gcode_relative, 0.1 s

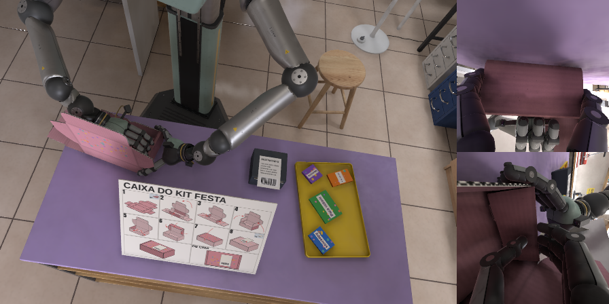R 527 137 899, -4 87 -49, -3 49 87, 15, tips 0 -18 145, 23 15 146, 0 14 146, -23 18 147. L 515 146 863, 9 -83 -55, 99 12 0, 126, tips 0 86 137, 23 -80 142, 0 -83 140, -23 -86 138. Base. Camera 907 506 1899, -44 -10 -89, -41 91 10

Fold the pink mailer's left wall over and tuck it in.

T1 G91 G1 X-0.6 Y1.4 Z-0.4 A2.1 B0.0 C-0.1 S15.6
